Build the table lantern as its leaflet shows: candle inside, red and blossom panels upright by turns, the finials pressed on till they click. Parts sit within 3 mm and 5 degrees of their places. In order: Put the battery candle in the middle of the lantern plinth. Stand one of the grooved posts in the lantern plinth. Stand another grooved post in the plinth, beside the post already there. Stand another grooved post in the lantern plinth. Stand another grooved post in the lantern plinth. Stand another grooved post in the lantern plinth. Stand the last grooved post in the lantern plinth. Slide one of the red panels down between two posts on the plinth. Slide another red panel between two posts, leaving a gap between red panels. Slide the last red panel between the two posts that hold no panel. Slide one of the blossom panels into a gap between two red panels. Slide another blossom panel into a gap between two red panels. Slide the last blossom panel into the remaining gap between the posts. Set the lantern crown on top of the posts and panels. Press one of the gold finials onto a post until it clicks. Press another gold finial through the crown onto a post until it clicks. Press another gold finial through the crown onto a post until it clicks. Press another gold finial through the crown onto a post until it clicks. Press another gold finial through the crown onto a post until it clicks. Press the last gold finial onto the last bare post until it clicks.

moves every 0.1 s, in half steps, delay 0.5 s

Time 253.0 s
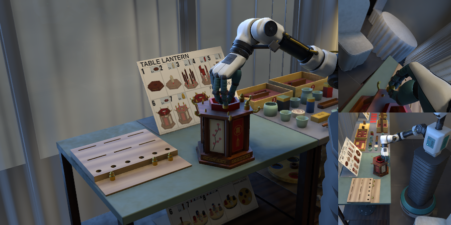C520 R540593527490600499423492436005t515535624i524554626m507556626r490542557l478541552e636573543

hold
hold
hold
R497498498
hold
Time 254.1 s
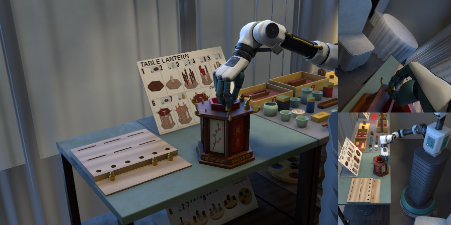C520 R540596528490599497424491436005t515535624i524554626m507556626r490542557l478541552e637573543

R500514497t501513496
R500516497l500501499
R500518497
R500520497
R500520497
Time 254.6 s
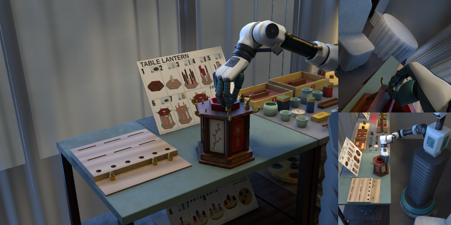C520 R540597528490599497424491436004t515536624i524554625m506555626r490542557l478541552e638574543

R501522498500500500500
R500514500t500508498i499497499m500493497
R500504500t501506498i499496499m500496498r500499501l501499501
R497500500
Rr500499502l501499502
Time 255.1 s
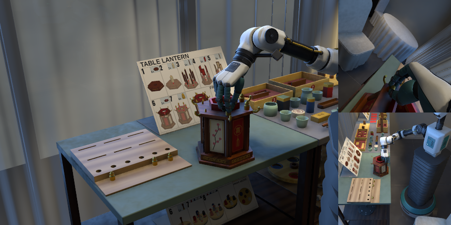C520 R540600527489599498424490436003t515536624i524554625m506556626r490543557l478542551e638577541

hold
hold
Rt501506499i499497499r500500501l500500501
Rt500502499i500499499m500498499
Rt500499500i500501500m500501500r500500499l500500499
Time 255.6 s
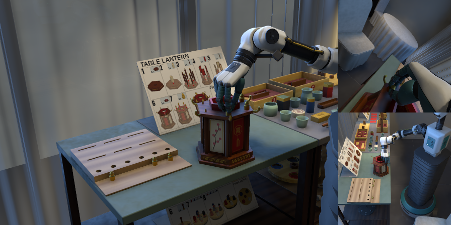C520 R540600528489599497424490436004t515536624i524554626m506556626r490542558l479541552e638576541

Rt500497500i500503500m500503500r500500499l500500499
Rt500495500i500505500m500505500
Rt500491500i500512500m500510500r500500502l500500502
Rt500491501i500512500m500510500r500498503l500500503
Rt500497501i500507500m500505500r500497504
Ri500501500r500498504l500500503
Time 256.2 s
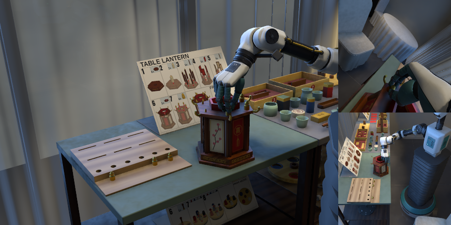C520 R540600528489599497424490436006t515535624i524555625m506557625r490542558l478541553e638576541

Ri500498500m500498500r500500502
R500494497r500500502
R500480497r500500502l500500501
R498462496
R480448490r500501502l501498502
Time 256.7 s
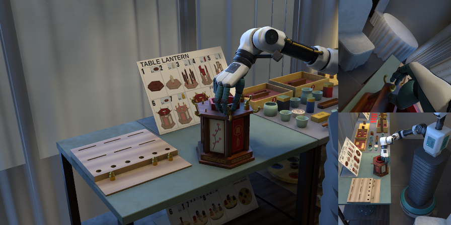C520 R540601528490599497424490436024t515527625i524567625m506567625r490539563l478541557e638576541

R458446479501498498500
R436464468501496496500
R426486462
R420504460501496496500
R412506456504494495500
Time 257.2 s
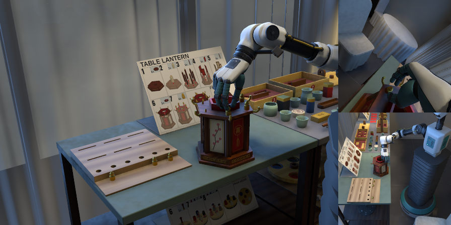C520 R540595527489599497424490436022t515528625i524565625m506565625r490540565l478540558e636574543

R403506452504494495500
R398504448504494495500
R398510448504494495500
R406526451504494495500
R415548456504496495500
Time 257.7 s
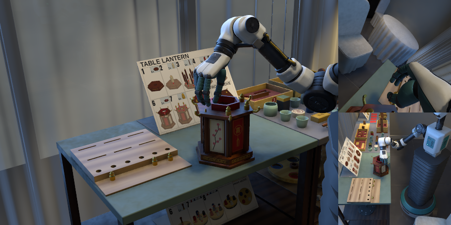C520 R519592518493600498427493432022t515528625i524565625m506565625r490540566l479539560e602592520

R427572463502496497500
R440584470
R449596475503498500500
R453598478503498500500
R458600479
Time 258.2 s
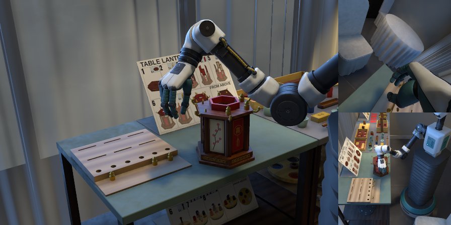C520 R498597507498600499430498429022t515528625i524565625m506565625r490540566l479539560e575587496

R462594483502500501500
R471576488502500501500
R485552493
R494528498
hold
